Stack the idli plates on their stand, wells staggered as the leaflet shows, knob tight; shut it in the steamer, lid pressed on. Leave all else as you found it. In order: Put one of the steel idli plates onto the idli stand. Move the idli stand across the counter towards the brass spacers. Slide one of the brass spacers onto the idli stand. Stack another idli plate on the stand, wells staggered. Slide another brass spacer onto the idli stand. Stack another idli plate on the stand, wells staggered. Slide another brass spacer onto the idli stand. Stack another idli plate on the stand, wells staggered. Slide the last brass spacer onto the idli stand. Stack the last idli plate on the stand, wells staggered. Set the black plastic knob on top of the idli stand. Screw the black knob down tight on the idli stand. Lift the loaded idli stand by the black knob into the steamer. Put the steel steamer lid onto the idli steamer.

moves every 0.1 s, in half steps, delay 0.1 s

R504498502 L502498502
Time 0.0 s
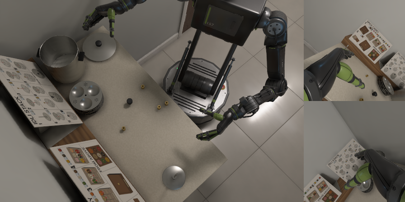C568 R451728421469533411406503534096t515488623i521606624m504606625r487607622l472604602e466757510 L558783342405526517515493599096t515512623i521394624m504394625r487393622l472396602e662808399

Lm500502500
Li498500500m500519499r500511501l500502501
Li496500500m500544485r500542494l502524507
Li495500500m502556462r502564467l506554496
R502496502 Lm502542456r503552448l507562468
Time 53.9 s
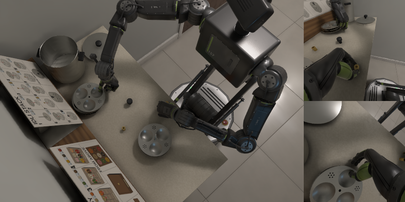C568 R444826399454582466566558548025t515527625i524567626m507567625r490540566l478539559e478753467 L525831383512587549597500476005t515469624i516442625m506456572r490460563l479461557e613807328

Lm500500497l500500498
Lm500500497r500500497l500500498
Lm500500497r500500497l500500498
Rt500501500
Lm500500497r500499497l500499498
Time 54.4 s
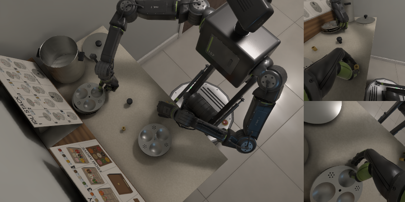C568 R444826399454582466566558548025t516527624i524567626m507567625r490540566l478539559e478753467 L525831383512587549597500476005t515469624i516442625m506456568r490460560l479460554e613807328

Rt499500500
Lm500500497l500499498
hold
R504498502i500494500m500495500 L502482496500498500500t502488497m500499498r499499499l500499499
R506498503 L499454488
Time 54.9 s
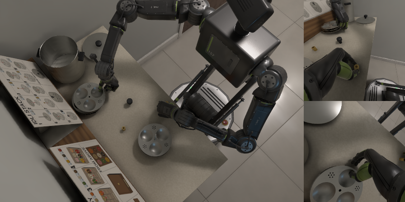C568 R444826399454582466566558548025t515527624i524566626m507567625r490540566l478539559e478753467 L525831383512587549597500476005t515469624i516442625m507456564r490459557l478459551e613807328

R506498503498500502500i500494500m500495500 L495426474500488500500
R504498502497500504500i500494500m500495500 L493406459500472500500
R504498502495500507500i500494500m500495500 L492396451500460500500
R506498501495500507500i500494500m500495500 L492394449500452500500
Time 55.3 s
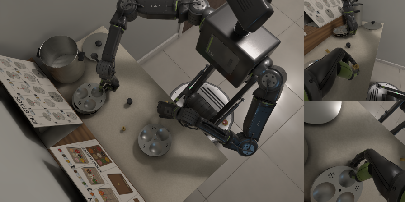C568 R445826399452580464565560547018t515527624i524559626m507561625r490540566l478539559e478753468 L523814376505587550600500491005t516469624i516442625m507455563r490458556l478458551e612802324

R504498502495500507500i500493500m500495500 L489400445500448498500
R502498500495500507500m500495500 L489410441500448498500
R502496500495500509500m500495500 L485434429500448500500
R504496500495500509500t500503500i499497499m500499500 L481464414500446500500
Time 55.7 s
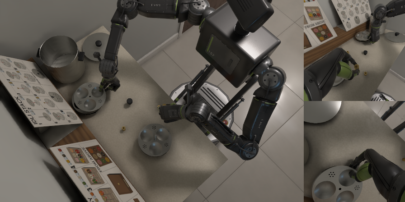C568 R445826399448576461561565545011t515527624i524552626m507554625r490540566l478539559e478753471 L520794364485587548595500530005t516469624i516442625m507455563r490458556l478458551e609795318

R502496500495500507500t501511498i499495498m499497498r500500499 L478488400500442500500
R502496500497500504500t500507500i500500499m500498500r500500501 L475504394498442498500
Rt500504500i500499500m500499500r500500501 L478508404498448498500
Rt501512497i498494498m500495498r500500499l501500499 L483506427498460500500
